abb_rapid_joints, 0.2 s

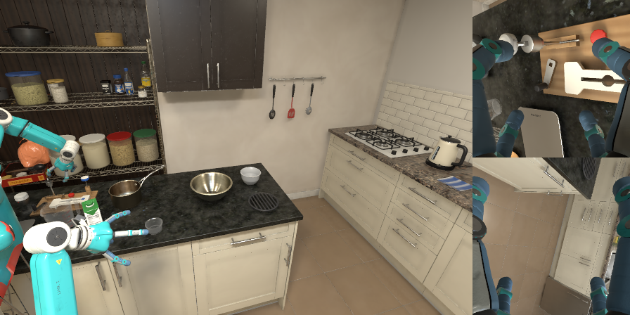R joints 45 23 -17 133 35 -106 84, 462 -119 343, 69 38 -61, 70 -55 45, 126, tips 0 -73 123, 72 0 123, 0 72 123, -72 0 123. L joints 10 120 -49 109 -97 79 35, 164 699 208, -44 47 -77, 87 45 -22, 92, tips 0 54 123, 51 0 123, 0 -51 123, -52 0 123. Torso joints 600. Base. Camera 509 -753 886, 40 80 -44, 90 -44 1
T_ROB_R: MoveAbsJ [44.7,22.6,-16.9,132.9,34.6,-106.1,83.9], vmax, fine, tool0;
T_ROB_R: g_MoveTo 126.1;
T_ROB_R: Set_thumb [0.0,-72.6,123.2];
T_ROB_R: Set_index [72.4,0.0,123.3];
T_ROB_R: Set_middle [0.0,72.4,123.3];
T_ROB_R: Set_ring [-72.4,0.0,123.3];
T_ROB_L: MoveAbsJ [10.4,119.5,-49.0,109.4,-97.3,78.5,35.1], vmax, fine, tool0;
T_ROB_L: g_MoveTo 91.7;
T_ROB_L: Set_thumb [0.0,54.1,123.2];
T_ROB_L: Set_index [50.9,0.0,123.2];
T_ROB_L: Set_middle [0.0,-51.0,123.3];
T_ROB_L: Set_ring [-51.7,0.0,122.9];
Set_torso [600.0];
Set_base [0.0,0.0,0.0];

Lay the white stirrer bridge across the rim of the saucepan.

T_ROB_R: MoveAbsJ [44.7,22.6,-16.9,132.8,34.6,-106.1,83.8], vmax, fine, tool0;
T_ROB_L: MoveAbsJ [10.1,119.8,-54.8,106.6,-89.2,64.4,31.7], vmax, fine, tool0;
T_ROB_L: g_MoveTo 87.8;
T_ROB_L: Set_thumb [0.0,51.0,123.2];
T_ROB_L: Set_index [49.6,0.0,123.3];
T_ROB_L: Set_middle [0.0,-49.6,123.3];
T_ROB_L: Set_ring [-50.6,0.0,123.0];
